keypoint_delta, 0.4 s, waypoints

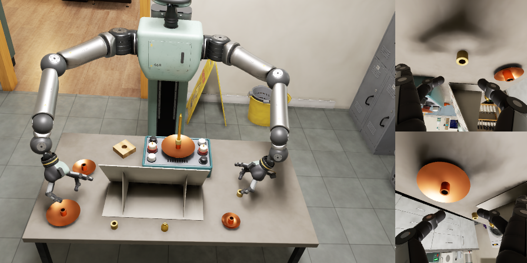R -409 1155 907, 39 87 -30, 62 -1 78, 58, tips 0 -39 138, 23 101 131, 0 37 138, -23 103 129. L 307 1172 1033, -50 86 -2, 4 0 -100, 62, tips 0 41 139, 23 -98 133, 0 -39 141, -23 -102 129. Base. Camera 1245, 6 65 76, 100 -9 0

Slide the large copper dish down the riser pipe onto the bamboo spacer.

R486516472488497489502500489t500499499i500502498m500501500r500500499 L500500500500500496500500505t500500500i500495495m500500500r500500500 B500500500
